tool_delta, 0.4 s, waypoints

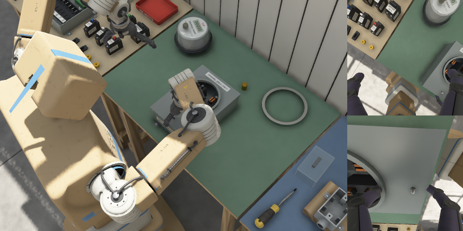R -70 1349 802, -16 97 18, -73 0 -69, 89, tips 0 -53 146, 0 53 147. L -235 1168 1004, 3 99 17, 98 0 -18, 126, tips 0 92 134, 0 -91 135. Base. Camera 1439, -5 86 51, 100 6 0

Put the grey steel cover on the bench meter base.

R501500504502500500485t500542492i500438481 L499501500t500500501i500499500
